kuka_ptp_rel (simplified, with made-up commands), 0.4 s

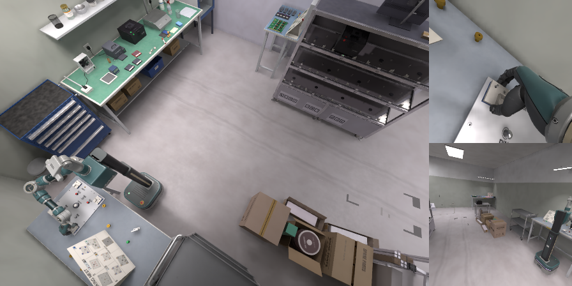R joints 84 30 -108 109 39 -72 95, 529 -8 888, 0 -1 -100, 100 0 0, 53, tips 15 9 125, 24 77 125, 6 78 125, -10 42 56, -22 41 51. Torso joints 723. Base. Camera -134 1008 2585, -36 -21 -91, -52 85 1

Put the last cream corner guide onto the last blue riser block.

PTP_REL {A1 0.00, A2 0.00, A3 0.00, A4 -0.06, A5 0.03, A6 0.05, A7 -0.04}
GRIP(58.7)
SET_thumb({thumb_x -1.0, thumb_y -17.4, thumb_z 0.9})
SET_index({index_x 1.2, index_y 11.4, index_z 1.0})
SET_middle({middle_x 0.7, middle_y 9.5, middle_z 1.5})
SET_ring({ring_x 1.3, ring_y -0.3, ring_z 0.5})
